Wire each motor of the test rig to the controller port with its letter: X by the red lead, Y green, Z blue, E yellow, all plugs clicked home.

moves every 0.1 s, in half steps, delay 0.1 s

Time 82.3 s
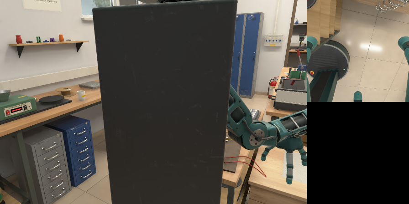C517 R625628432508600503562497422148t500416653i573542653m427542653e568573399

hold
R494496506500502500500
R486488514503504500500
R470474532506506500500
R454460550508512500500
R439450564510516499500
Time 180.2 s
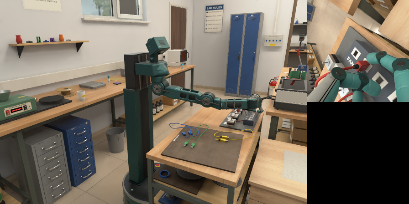C517 R675630606540566563463575445035t500527612i522513652m478513652e586605588

hold
hold
hold
R499490499
R497476497
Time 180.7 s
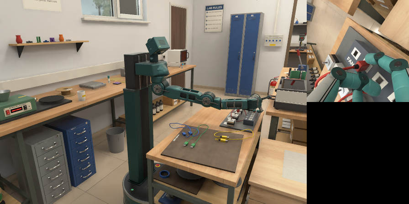C517 R675630606540566564463575445033t500527612i520512653m479512652e586605588

R492454486
R486438477
R480430470
R478434468
R484450474
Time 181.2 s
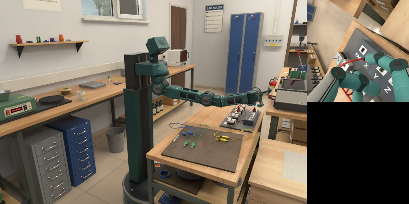C517 R672616601540566563463575445033t500527612i520512653m479512652e585603586

R489466486
R494486494
hold
hold
hold
hold
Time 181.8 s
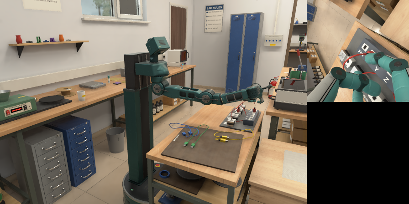C517 R670610598540566564463575445033t500527612i520512653m479512652e584599583

R500496500
R500490500e500488500
R500480500e500478500
R500474500e500472500
R500468500e500466500
R500458500e500458500
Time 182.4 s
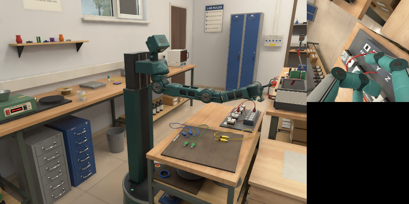C517 R670607598540566564463575445033t500527612i520512653m479512652e584596583

R500450500e500452500
R500446500e500448500
R500442500e500446500
R500448500e500452500
R500458500e500460500
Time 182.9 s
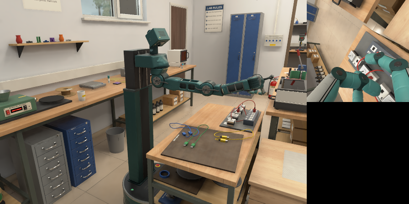C517 R670592598540566564463575445033t500527612i520512653m479512652e584581583

R500468500e499468501
R500464500e500462500
R500458500e500458500
R500460500e500460500
R500466500e500466500
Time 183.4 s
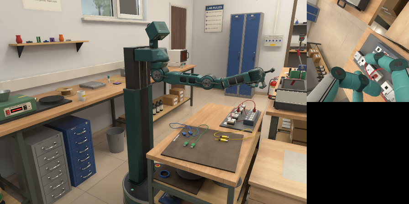C517 R670584598540566564463575445033t500527612i520512653m479512652e584573583

R500468500e500468500
R500464500e499466501
R500462500e499460499
R500456500e500454500
R499456501e500456500
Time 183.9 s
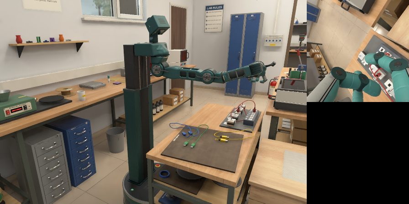C517 R670574598540566564463575445033t500527612i520512653m479512652e584564583

R500452500e500454500
R500460500e500460500
R500460500e500460500
R500458500e500458500
R500458500e500458500
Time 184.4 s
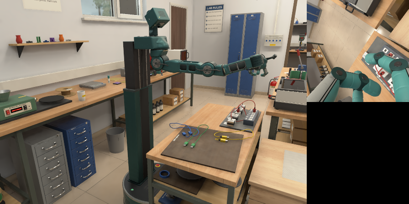C517 R670564598540566564463575445033t500527612i520512653m479512652e584553583

R500458500e500458500
R500462500e500462500
R500462500e500462500
R499460499e500460500
R499454499e500456500
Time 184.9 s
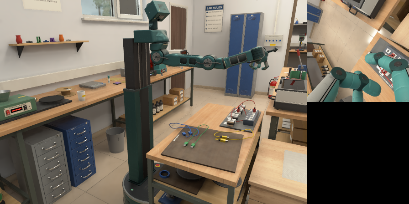C517 R670553598540566564463575445033t500527612i520512653m479512652e584542583

R500456500e500456500
R499460501e500460500
R500458500e500458500
R500460500e500458500
R500456500e500454500
